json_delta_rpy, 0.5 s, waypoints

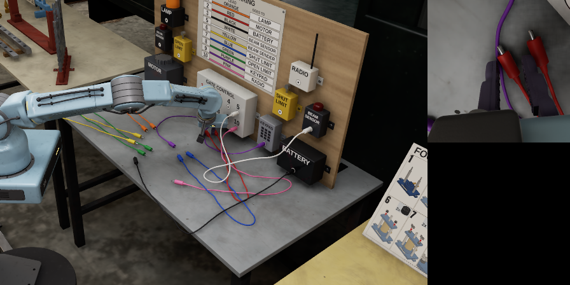R 699 249 18, -2 40 -91, 100 2 -1, 24. Base. Camera 623 -1336 1004, 6 84 -55, 100 -4 5

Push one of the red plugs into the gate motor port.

{"arm": {"position": {"x": 0.1, "y": -0.1, "z": -0.1}, "rotation": {"roll": -0.1, "pitch": 0.0, "yaw": -0.1}, "grip": 0.00}}
